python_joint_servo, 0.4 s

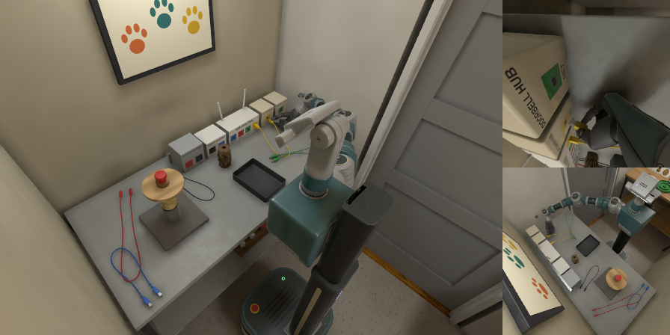R joints 74 66 -93 40 -27 76 -96, 596 -475 45, 57 82 -3, -7 1 -100, 0, tips 17 37 124, 17 58 125, 7 44 63, -10 43 56, -22 42 51. Torso joints 612. Base. Camera -170 475 961, 48 -49 -73, -70 -71 2
arm.servo_j([1.291, 1.145, -1.627, 0.698, -0.473, 1.321, -1.671])
arm.gripper.move(0.000)
arm.move_thumb(0.017, 0.037, 0.124)
arm.move_index(0.017, 0.058, 0.125)
arm.move_middle(0.007, 0.044, 0.063)
arm.move_ring(-0.010, 0.043, 0.056)
arm.move_little(-0.022, 0.042, 0.051)
torso.move(0.612)
base.move(0.000, 0.000, 0.000)

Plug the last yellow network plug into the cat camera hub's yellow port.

arm.servo_j([1.302, 1.067, -1.629, 0.565, -0.477, 1.406, -1.659])
arm.move_thumb(0.021, 0.056, 0.117)
arm.move_index(0.020, 0.040, 0.117)
arm.move_middle(0.007, 0.044, 0.064)
arm.move_little(-0.021, 0.042, 0.051)
